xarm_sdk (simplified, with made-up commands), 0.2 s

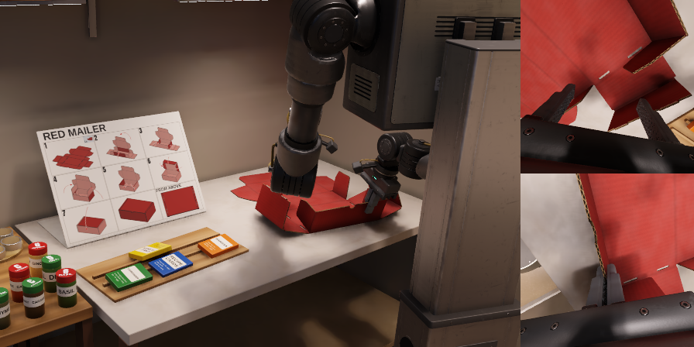R 442 -85 56, 28 13 -95, 94 18 30, 3. L 522 114 114, 16 6 -99, -73 67 -8, 94. Base. Camera -1029 741 741, 89 -30 -34, -31 -95 5
right.set_servo_cartesian([441.8, -84.6, 55.6, 162.3, -4.1, 102.1])
right.set_gripper_position(21)
left.set_servo_cartesian([521.8, 113.7, 114.1, -175.4, 8.6, -131.8])
left.set_gripper_position(724)
base.move(0.0, 0.0, 0.0)

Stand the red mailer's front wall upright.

right.set_servo_cartesian([448.8, -83.3, 56.8, 169.5, -4.4, 101.6])
right.set_gripper_position(1)
left.set_servo_cartesian([537.7, 116.5, 113.2, -175.1, 6.2, -122.9])
